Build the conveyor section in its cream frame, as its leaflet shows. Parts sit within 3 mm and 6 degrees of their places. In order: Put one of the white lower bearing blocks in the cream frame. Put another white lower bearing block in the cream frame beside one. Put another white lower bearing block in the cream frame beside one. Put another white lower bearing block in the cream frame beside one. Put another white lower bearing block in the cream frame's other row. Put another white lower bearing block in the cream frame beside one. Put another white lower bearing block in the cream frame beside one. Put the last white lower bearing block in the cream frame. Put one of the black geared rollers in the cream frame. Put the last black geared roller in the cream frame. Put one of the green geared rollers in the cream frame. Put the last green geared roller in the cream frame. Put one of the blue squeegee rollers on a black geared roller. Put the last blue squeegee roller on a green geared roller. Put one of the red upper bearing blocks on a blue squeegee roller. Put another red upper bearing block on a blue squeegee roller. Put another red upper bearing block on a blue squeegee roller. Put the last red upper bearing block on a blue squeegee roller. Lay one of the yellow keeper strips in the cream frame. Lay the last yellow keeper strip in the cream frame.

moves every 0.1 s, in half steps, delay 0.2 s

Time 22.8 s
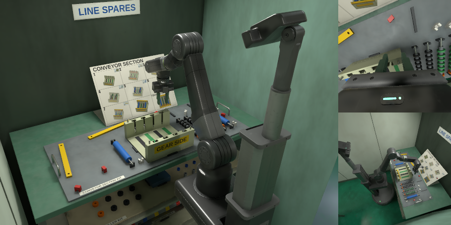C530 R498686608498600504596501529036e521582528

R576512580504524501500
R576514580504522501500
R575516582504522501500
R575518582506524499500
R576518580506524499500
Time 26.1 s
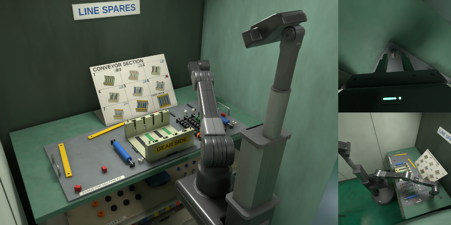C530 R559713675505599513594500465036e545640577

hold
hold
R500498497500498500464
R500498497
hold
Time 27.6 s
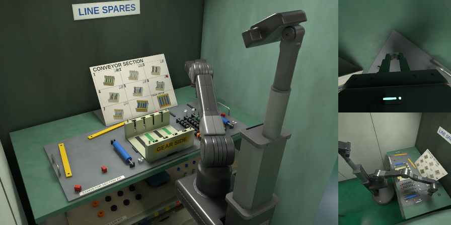C530 R551706665503599512596500473023e540622569

R428458418492476501500
R426460417492474501500
R428462415492474501500
R428464415492474501500
R428468415493474500500
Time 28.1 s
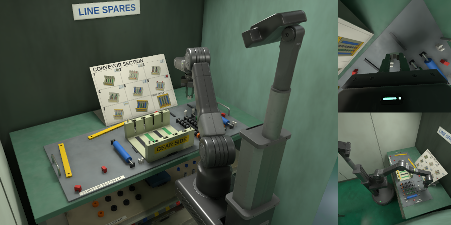C530 R531695644500600505600500496023e533602554

R428468415493476500500
R428470415491476499500
R428472415491474499500
R428474415491474499500
R429474414493474500500
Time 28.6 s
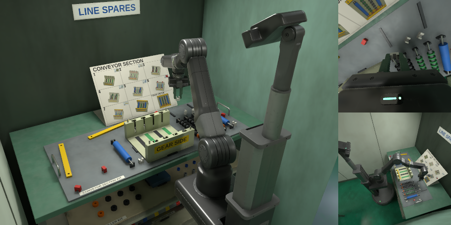C530 R510686619501600498597500522023e525589539

R429478414493476500500
R428482415492476497500
R428486415492474497500
R428492415492474497500
R434504420494478498500
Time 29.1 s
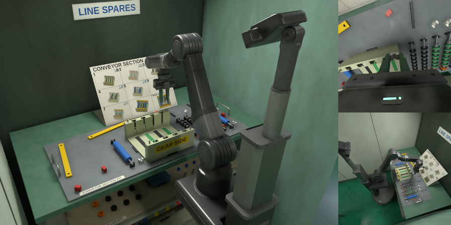C530 R492682599504600492591500542023e518582525

R443518431497482498500
R463526455498488499500
R482526477
R496516492
hold
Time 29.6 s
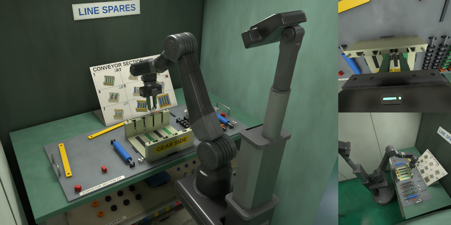C530 R480687584507599490584500555023e512581519

hold
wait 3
R503500500
hold
R503500500
hold
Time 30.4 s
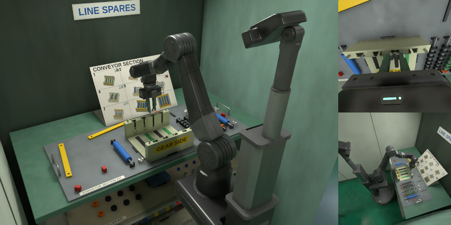C530 R480688584507599490584500555023e512581519

hold
R503508500
R502516501
R499514502503500502500
R499506502508500506500
R501500498516500511500
R501502498523500516500
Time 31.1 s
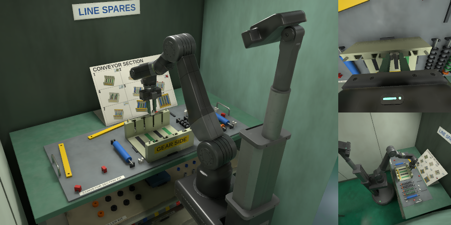C530 R480690584506599492584500555023e512581520

R502502497525500517500
R502504497521500515500
R502508497513500509500
R502510497
hold
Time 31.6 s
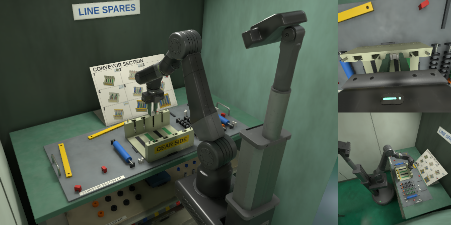C530 R480691584492599510584501555023e517576513

hold
hold
hold
R501500498501500498513
hold
hold
